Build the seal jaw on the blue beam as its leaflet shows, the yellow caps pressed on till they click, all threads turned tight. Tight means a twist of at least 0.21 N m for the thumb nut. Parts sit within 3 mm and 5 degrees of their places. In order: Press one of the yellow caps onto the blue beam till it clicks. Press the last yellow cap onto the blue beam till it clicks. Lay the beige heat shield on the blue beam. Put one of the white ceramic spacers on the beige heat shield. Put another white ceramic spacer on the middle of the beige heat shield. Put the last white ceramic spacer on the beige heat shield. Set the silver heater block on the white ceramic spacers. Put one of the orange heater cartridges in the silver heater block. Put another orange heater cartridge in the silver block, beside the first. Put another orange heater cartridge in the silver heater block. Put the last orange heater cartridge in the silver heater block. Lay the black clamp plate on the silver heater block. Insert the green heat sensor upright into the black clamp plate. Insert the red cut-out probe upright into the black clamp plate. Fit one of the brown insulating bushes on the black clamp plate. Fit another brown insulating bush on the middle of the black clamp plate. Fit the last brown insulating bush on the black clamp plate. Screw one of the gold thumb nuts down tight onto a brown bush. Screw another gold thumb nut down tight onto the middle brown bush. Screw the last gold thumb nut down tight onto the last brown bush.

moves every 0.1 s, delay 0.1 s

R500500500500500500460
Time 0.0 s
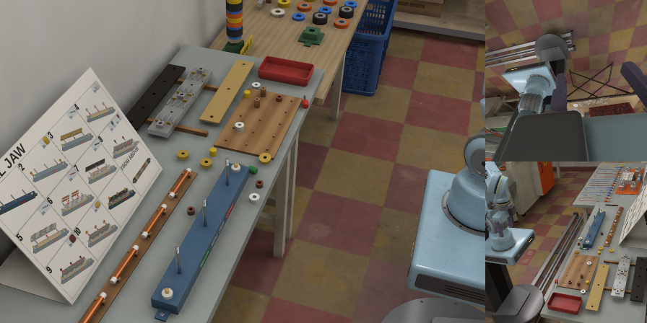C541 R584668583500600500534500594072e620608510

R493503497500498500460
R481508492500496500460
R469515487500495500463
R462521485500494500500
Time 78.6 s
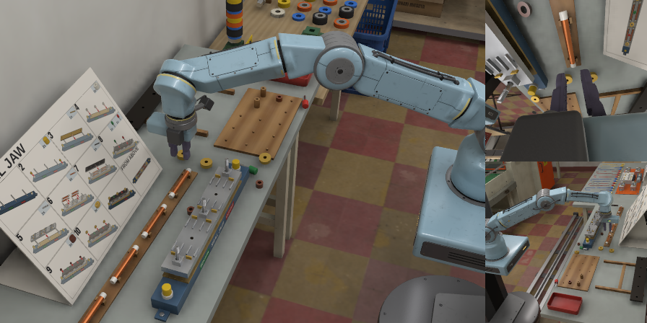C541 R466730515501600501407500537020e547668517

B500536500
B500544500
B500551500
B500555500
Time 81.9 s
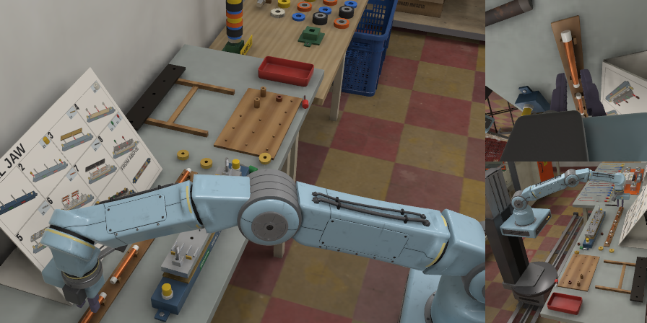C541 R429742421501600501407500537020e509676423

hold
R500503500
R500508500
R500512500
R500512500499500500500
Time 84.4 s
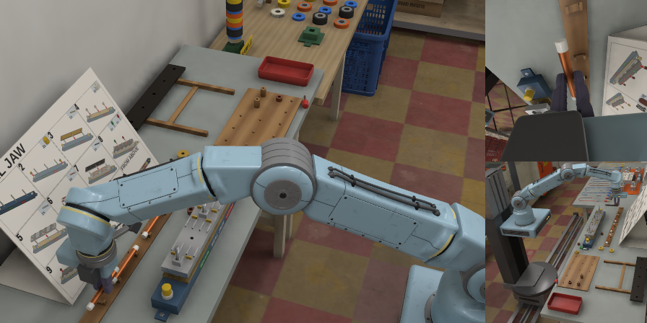C541 R437733428501600500407500537011e514664427

R532465522
R533467523
R534469524
R536473525500499500500
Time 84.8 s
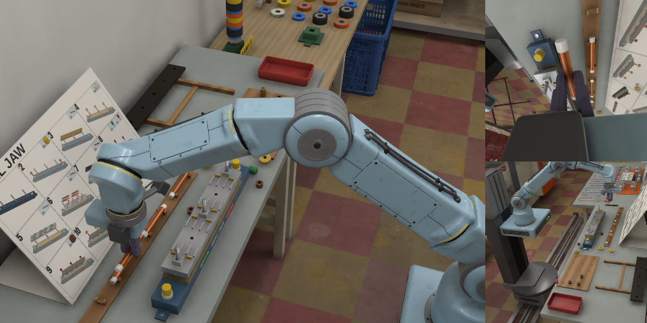C541 R451718438500600500407500537011e527645433

R537477526
R538486526500499499500
R539497526
R534511524
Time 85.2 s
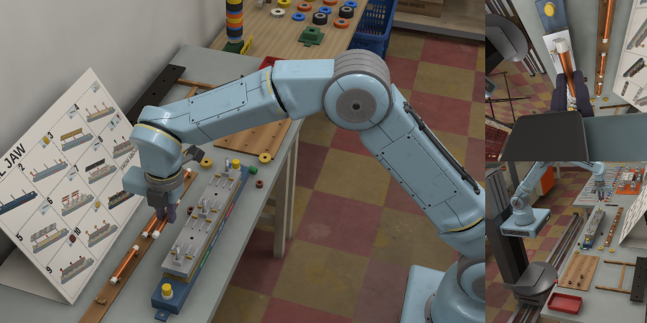C541 R465710448500600500406500535011e541631439

R527524520500499500500
R518532513
R511533507
R506529503
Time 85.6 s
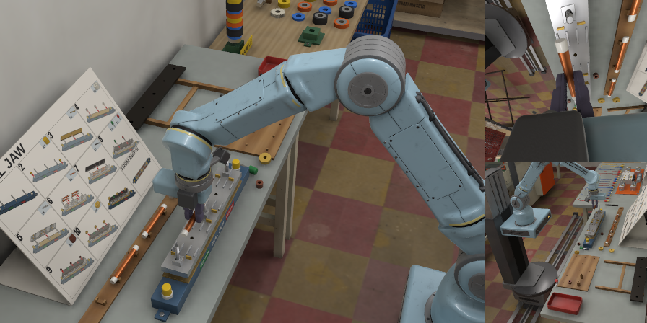C541 R478721457500600500406501534011e547628443

R502524502
R500518501
R500513500
R500507500
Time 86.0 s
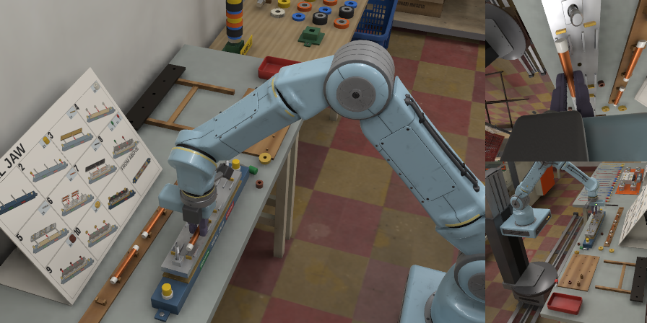C541 R479730458501600500406501534011e544631445

R501503500
R500501500
hold
hold
hold
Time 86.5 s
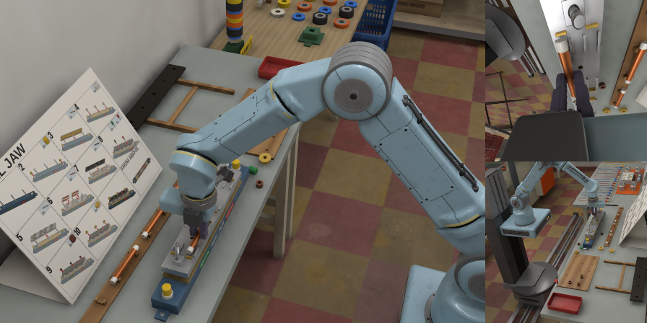C541 R479733458500600500406500534011e543632446

hold
R500500501
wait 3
R500501500
R500502500
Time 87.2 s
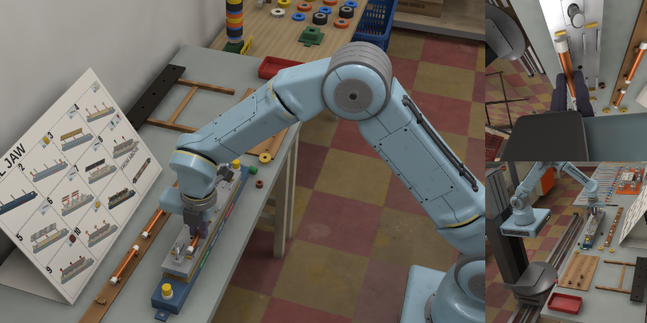C541 R479733458500600500406500534011e543632446

R500503500
R500503500
R500504500
R500505500
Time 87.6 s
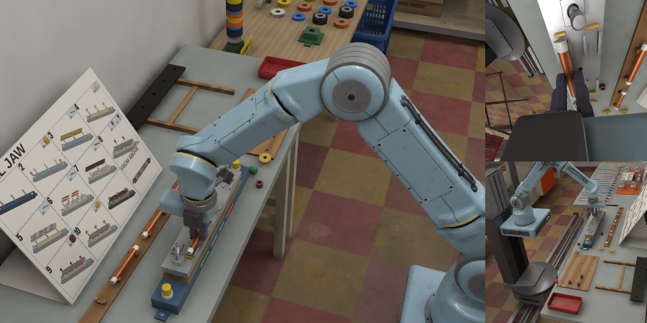C541 R479734458500600500406500534011e542633446

R500505500
R500505500
hold
hold
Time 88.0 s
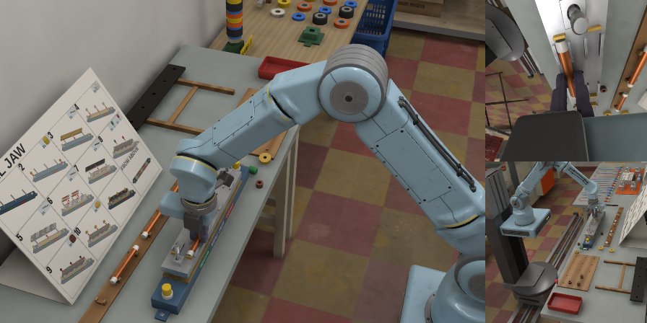C541 R479736458500600500406500534011e541634446

R500502500500500500510
R500502500500500500507
hold
hold
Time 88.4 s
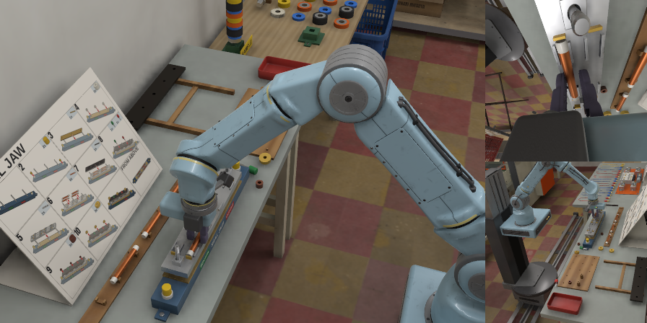C541 R479736458500600500406500534018e541634446

R500498500
R501495499
R500489501
R497481504
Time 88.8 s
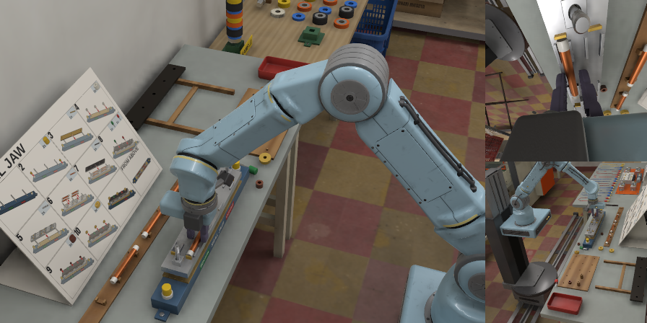C541 R479735458500600500406500534018e542633446

R489482511
R478491521500501500500
R469504530500501499503
R464513535500501500500
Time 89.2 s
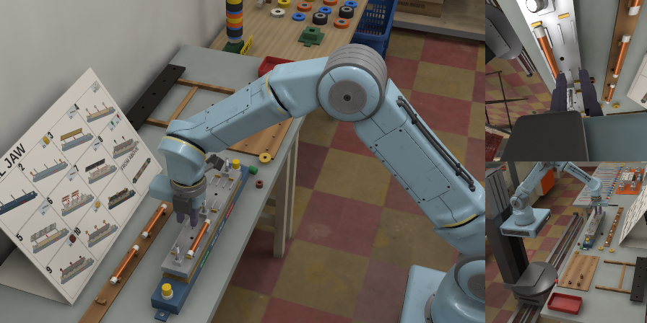C541 R472729465500600500406500535018e541634448

R465519534500501500500
R469522531500501500500
R475522525
R483518517500501501500
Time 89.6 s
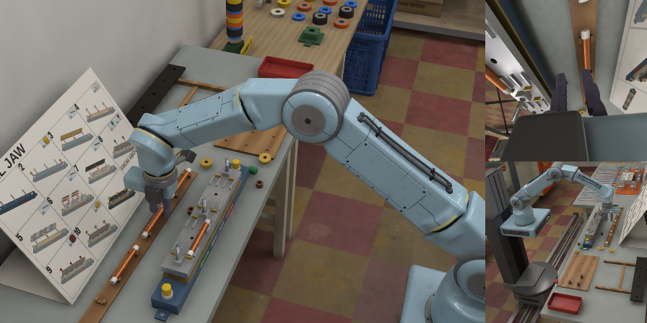C541 R459736477501600500407501536021e529651456

R490512510
R496506504
hold
hold
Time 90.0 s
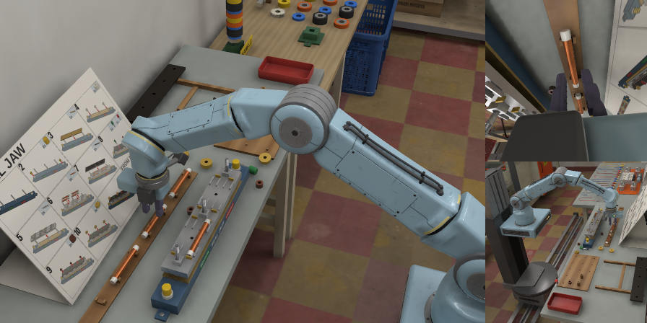C541 R454742482500600500407500537021e525660458

hold
R500504500
R500507500
R500511500500501499500
R500512500
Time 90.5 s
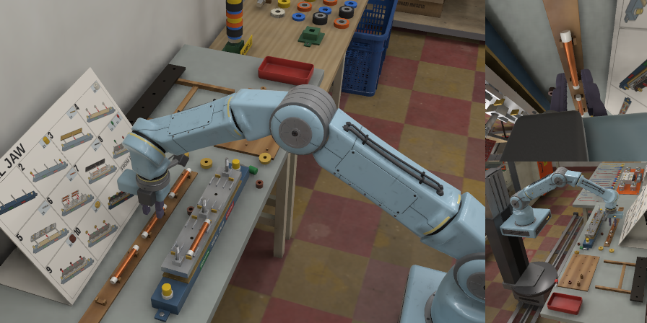C541 R454743482500600500407500537021e525660458

R499511500
R498508500
R498505501
R498503501
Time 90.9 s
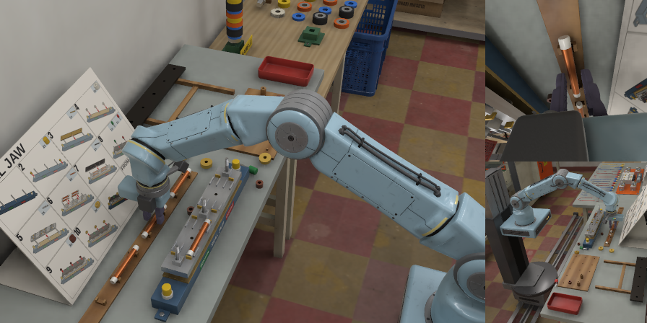C541 R453748482501600500407501538021e523663459

hold
hold
R500500500500500501485
hold
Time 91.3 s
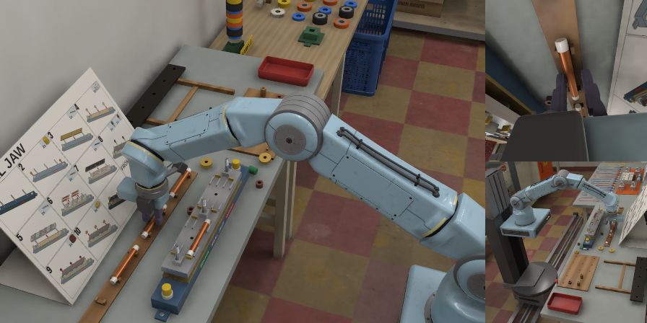C541 R453749482501600500407501538021e523664459

R500499500500500500500
hold
R500498499
R503492497
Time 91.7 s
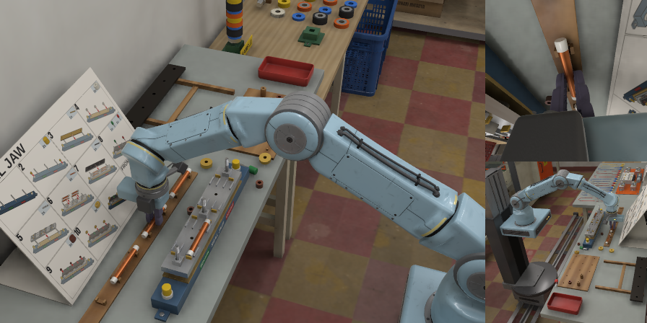C541 R453748482500600500407500538011e523664459

R506484494
R512474486500499500500
R518469478
R522468473500499500500
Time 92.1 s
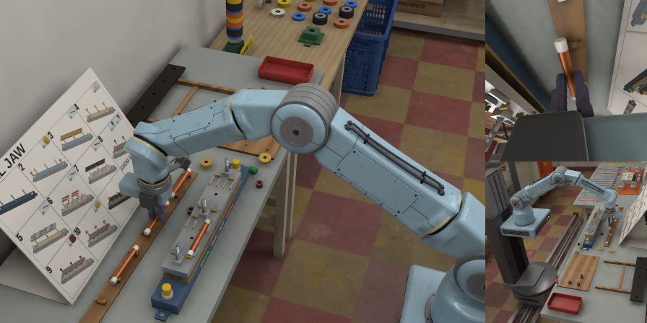C541 R455744480500600500407500538011e526657457

R524472471500498500500
R523480473
R521487475500499499500
R516497480
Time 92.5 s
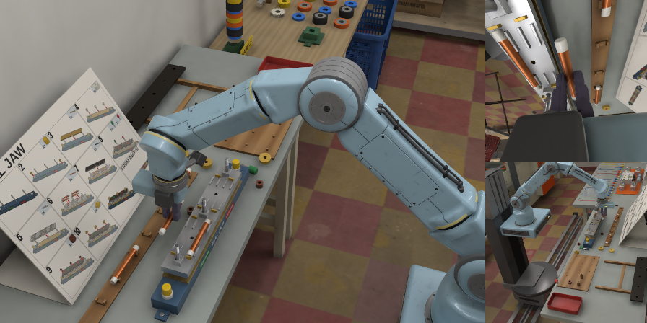C541 R466730467500600500406500535011e536640450

R511506486
R506510493500499500500
R502509497
hold
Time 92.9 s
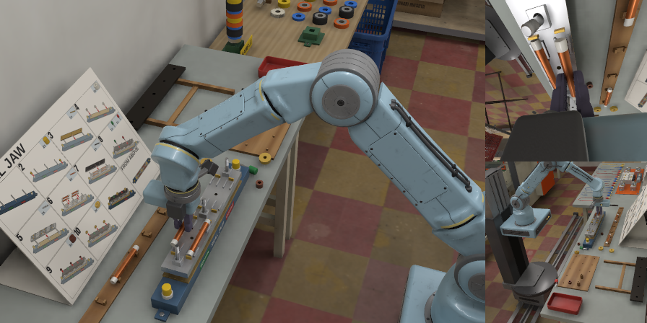C541 R471731461500600500406500534011e539636447

R500502500
hold
hold
R500500501
R500501501
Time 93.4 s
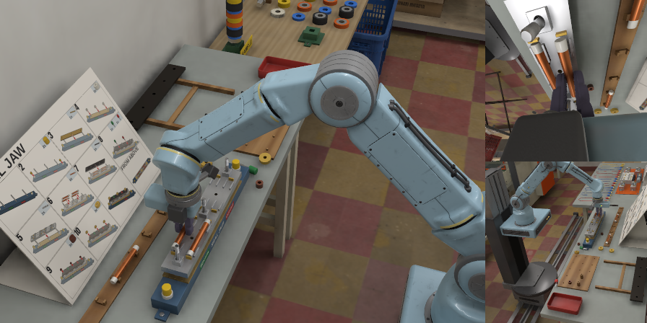C541 R471733461500600500406500534011e538637448

R500503501499500500500
R500504500
R500505500
R500505500
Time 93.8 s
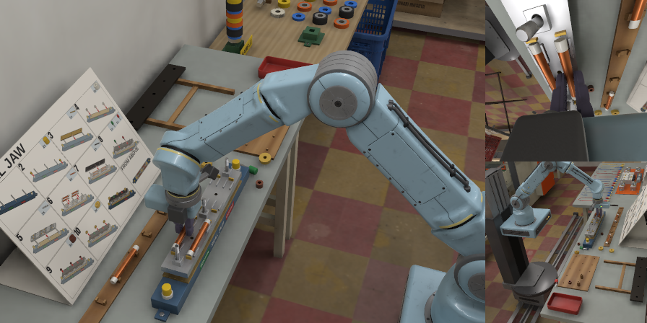C541 R471734461500600499406501534011e538637448

R500505500
R500505500
hold
hold
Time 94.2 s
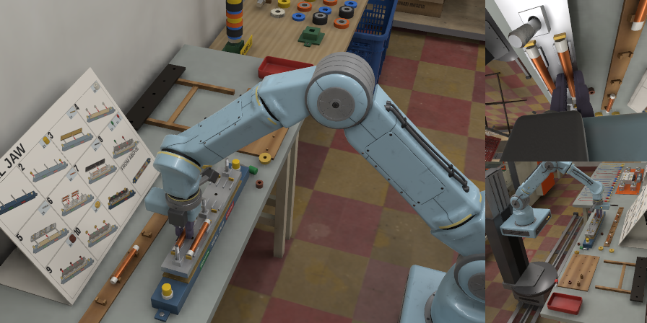C541 R471736461500600499406500534011e537638449

R500502500500500500510
R500502500500500500507
hold
R500500500
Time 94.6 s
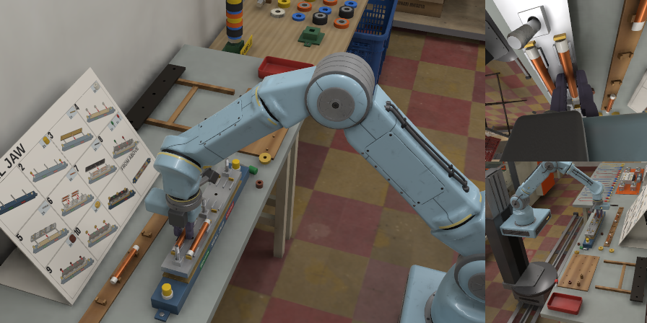C541 R471736461500600500406500534018e537638449

hold
R501497500
R501494500
R501486501
R500480505
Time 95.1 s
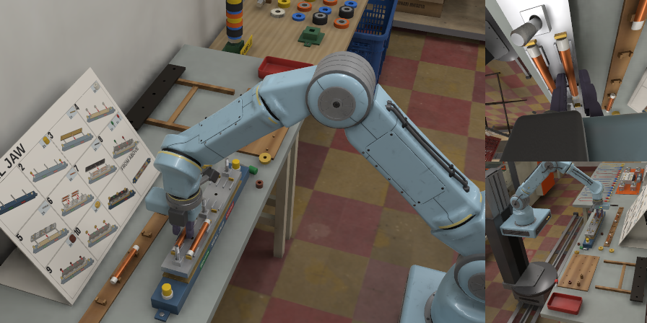C541 R471735461500600500406500534018e538638448

R499481517500501500500
R497488531500501500503
R496498542
R495505546500501500500
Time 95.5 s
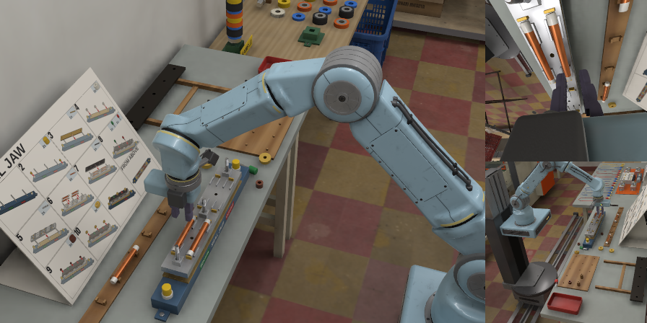C541 R471728468500600500406500535020e540637451

R495510549
R495513549
R496514548501501500500
R496515545
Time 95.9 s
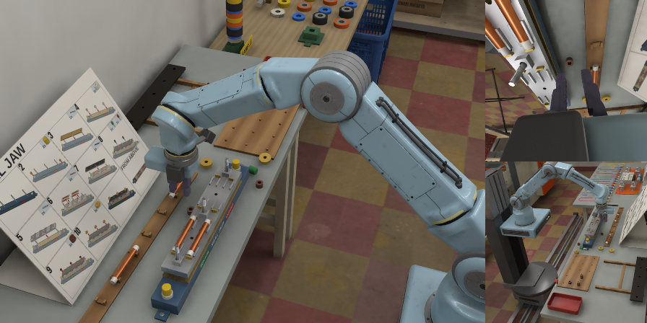C541 R468731489500600499407500536021e537646462

R496516541
R496516536500501500500
R497515527
R498512518
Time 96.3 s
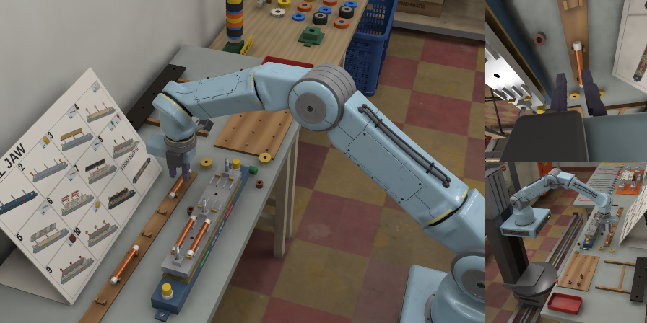C541 R467737505500600500407500537021e534658471

R500506508
hold
hold
hold
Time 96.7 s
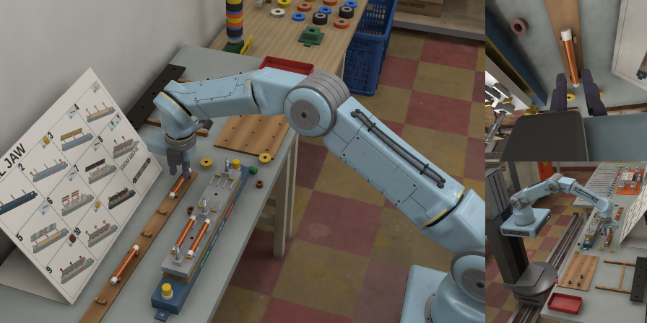C541 R466742512501600500407501537021e533663474

R499504500
R499508500
R500512500
R500513500
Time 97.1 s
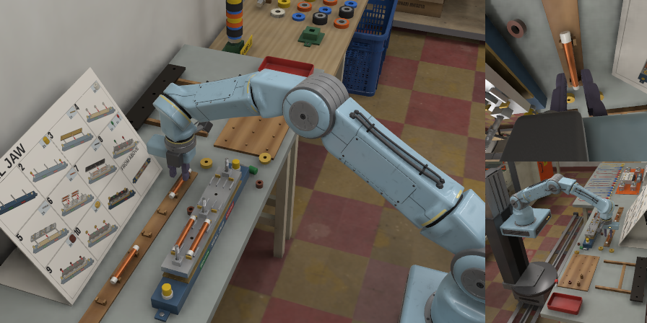C541 R466744512500600500407500537021e532664474

R499511500
R498509500
R498505501
R498503501
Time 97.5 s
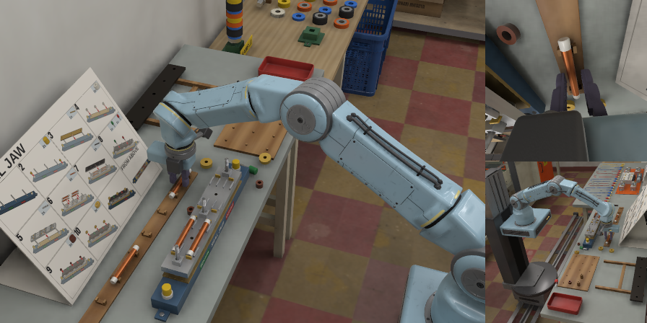C541 R465748512501600500407501537021e531667475

hold
hold
R500500501500500500485
hold
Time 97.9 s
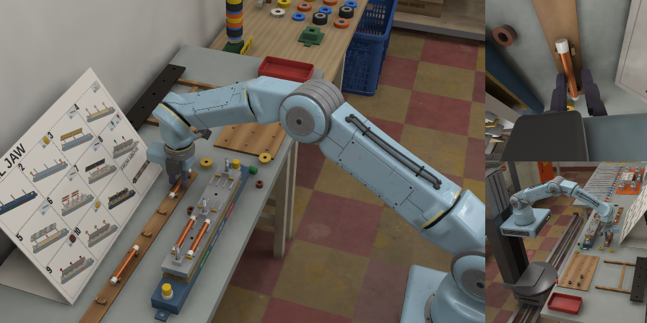C541 R465749512500600500407500537020e531667475

R500500500
hold
R500498499
R502491498
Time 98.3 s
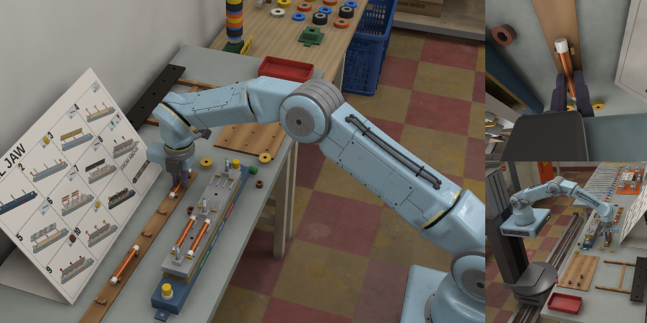C541 R465749512500600500407500537011e531668475

R504481496
R509468493
R513460488
R517455484500499500500
